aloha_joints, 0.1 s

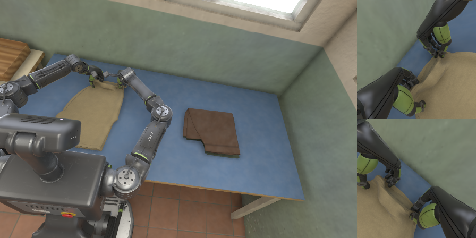R joints 89 20 -91 64 -108 51 -141, 670 -51 24, 1 14 -99, 97 24 5, 3, tips 16 33 125, 21 50 126, 8 52 127, -12 47 122, -28 49 109. L joints 85 21 -82 61 76 -60 17, 658 79 18, -6 -1 -100, -90 43 5, 44, tips 15 -17 124, 21 -77 125, 4 -76 125, -13 -76 122, -28 -77 109. Torso joints 268. Base. Camera -197 -277 983, 58 -11 -81, 6 -98 18
[1.490, 0.360, -1.435, 1.066, 1.321, -1.041, 0.301, 0.46, 0.015, -0.017, 0.124, 0.021, -0.077, 0.125, 0.004, -0.076, 0.125, -0.013, -0.076, 0.122, -0.028, -0.077, 0.109, 1.553, 0.349, -1.589, 1.123, -1.877, 0.891, -2.456, 0.03, 0.016, 0.033, 0.125, 0.021, 0.050, 0.126, 0.008, 0.052, 0.127, -0.012, 0.047, 0.122, -0.028, 0.049, 0.109, 0.268, 0.000, 0.000, 0.000]

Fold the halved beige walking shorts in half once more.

[1.488, 0.355, -1.435, 1.058, 1.334, -1.059, 0.296, 0.38, 0.015, -0.021, 0.124, 0.021, -0.072, 0.125, 0.004, -0.072, 0.125, -0.013, -0.071, 0.122, -0.028, -0.072, 0.109, 1.550, 0.349, -1.590, 1.121, -1.877, 0.890, -2.457, 0.01, 0.021, 0.076, 0.102, 0.018, 0.025, 0.113, 0.005, 0.038, 0.119, -0.012, 0.048, 0.121, -0.028, 0.050, 0.109, 0.268, 0.000, 0.000, 0.000]
